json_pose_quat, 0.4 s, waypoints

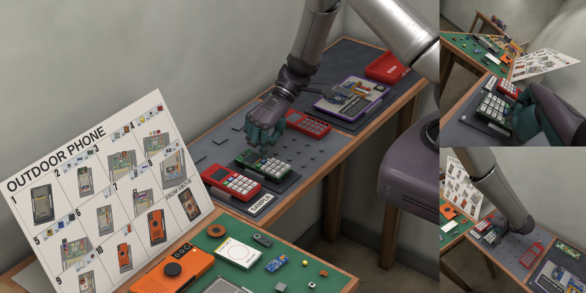R 486 54 52, 1 26 -97, 5 96 26, 0, tips 22 44 80, 17 48 124, 6 44 74, -10 40 66, -23 38 60. Base. Camera -335 1189 1071, 52 -62 -58, -78 -63 -2
{"arm": {"position": [0.486, 0.054, 0.052], "rotation": [0.002, 0.028, 0.991, 0.132], "gripper": 0.000, "thumb": [0.022, 0.044, 0.080], "index": [0.017, 0.048, 0.124], "middle": [0.006, 0.044, 0.074], "ring": [-0.010, 0.040, 0.066], "little": [-0.023, 0.038, 0.060]}, "base": [0.000, 0.000, 0.000]}

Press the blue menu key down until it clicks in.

{"arm": {"position": [0.485, 0.054, 0.034], "thumb": [0.021, 0.045, 0.080], "index": [0.017, 0.047, 0.124], "middle": [0.006, 0.043, 0.075], "ring": [-0.010, 0.040, 0.067], "little": [-0.022, 0.038, 0.060]}}
